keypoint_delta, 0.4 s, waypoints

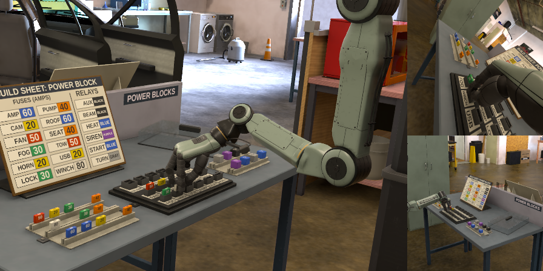R -21 565 1572, -24 97 5, -93 -21 -31, 0, tips 21 54 146, 34 57 149, 1 65 150, -13 51 67. Base. Camera 613, 2 25 97, 100 -8 0

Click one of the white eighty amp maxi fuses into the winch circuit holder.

R496499501503500499503500499t503524488i492486494m505483491r500500501 B500500500
